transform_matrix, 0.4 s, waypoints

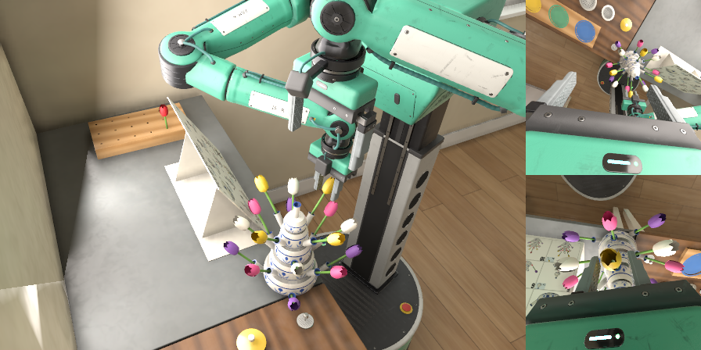R 309 37 1050, 6 0 -100, -1 100 0, 42. L 542 181 1419, 0 -1 -100, 0 -100 1, 110. Base. Camera 988 508 1862, -51 -52 -69, -73 69 2
right matrix: -0.998 -0.008 0.063 0.309 -0.008 1.000 -0.003 0.037 -0.063 -0.003 -0.998 1.050; gripper: 0.042
left matrix: 1.000 -0.001 0.005 0.542 -0.001 -1.000 -0.007 0.181 0.005 0.007 -1.000 1.419; gripper: 0.110
base: 0.000 0.000 0.000

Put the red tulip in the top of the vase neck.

right matrix: -0.997 -0.017 0.078 0.309 -0.017 1.000 0.003 0.037 -0.078 0.001 -0.997 1.075
left matrix: 1.000 0.000 -0.001 0.541 0.000 -1.000 0.001 0.180 -0.001 -0.001 -1.000 1.419
base: 0.001 0.000 0.000
